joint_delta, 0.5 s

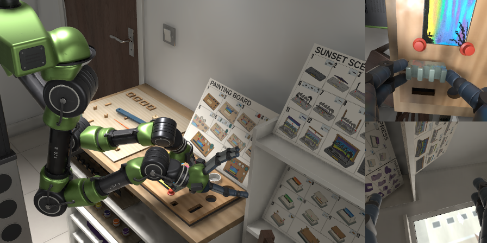R joints 46 -20 141 1 -58 -1, 397 -550 1129, 68 -69 24, -17 17 97, 126, tips 0 -75 146, 12 74 147, -12 74 147. L joints -59 29 81 -32 -87 -127, 432 -253 908, -2 0 -100, 100 -1 -2, 51, tips 0 35 145, 12 -34 146, -12 -34 146. Torso joints 621. Base. Camera -434 -1296 1952, 55 66 -51, 77 -64 1

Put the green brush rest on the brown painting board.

R499499501499500501500t500500500i500500500m500500500 L500499502500499499485t500491499i500507499m500507499 B500477500
